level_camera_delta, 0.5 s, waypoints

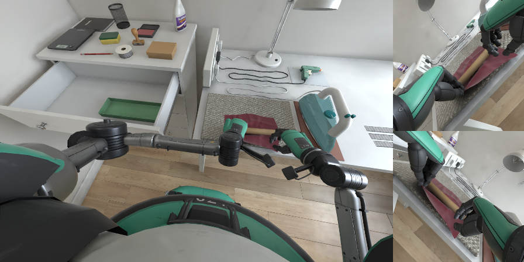R 294 479 206, -3 96 28, -11 -28 95, 10, tips 12 38 124, 22 58 124, 4 67 125, -13 65 121, -28 67 109. L 147 476 242, 7 98 20, -43 21 -88, 0, tips 14 -44 125, 21 -52 126, 2 -47 125, -13 -47 121, -28 -49 110. Base. Camera 534, -2 87 49, 100 2 0

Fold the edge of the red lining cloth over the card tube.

R494517492509500500517t501488502i500510501m500500500r500503500l500502500 L500500500t505468485i498520491m502508496r500500500 B500500500
